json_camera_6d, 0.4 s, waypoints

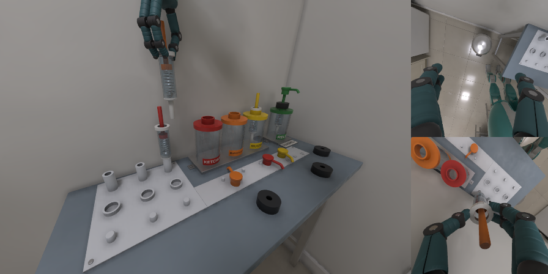R -91 -197 319, 0 92 39, -33 37 -87, 31, tips 0 -23 144, 12 24 146, -12 26 146. L -475 -59 -53, 0 91 41, 71 -28 64, 126, tips 0 75 145, 12 -74 147, -12 -74 147. Base. Head -45 24. Camera 293, 0 -91 -41
{"right": {"position": [-0.091, -0.197, 0.319], "rotation": [0.943, 0.132, -0.304, -0.331, 0.367, -0.869], "gripper": 0.031, "thumb": [0.000, -0.023, 0.144], "index": [0.012, 0.024, 0.146], "middle": [-0.012, 0.026, 0.146]}, "left": {"position": [-0.475, -0.059, -0.053], "rotation": [-0.703, -0.289, 0.650, 0.711, -0.285, 0.642], "gripper": 0.126, "thumb": [0.000, 0.075, 0.145], "index": [0.012, -0.074, 0.147], "middle": [-0.012, -0.074, 0.147]}, "base": [0.000, 0.000, 0.000], "head": [-0.779, 0.418]}

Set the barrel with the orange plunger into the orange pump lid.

{"right": {"position": [0.033, -0.246, 0.382], "rotation": [0.944, 0.128, -0.306, -0.331, 0.363, -0.871], "gripper": 0.016, "thumb": [0.000, 0.012, 0.126], "index": [0.012, -0.004, 0.135], "middle": [-0.012, -0.004, 0.134]}, "left": {"position": [-0.475, -0.059, -0.053], "rotation": [-0.703, -0.288, 0.650, 0.711, -0.284, 0.643], "gripper": 0.126, "thumb": [0.000, 0.075, 0.145], "index": [0.012, -0.074, 0.147], "middle": [-0.012, -0.074, 0.147]}, "base": [0.000, 0.000, 0.000], "head": [-0.777, 0.419]}
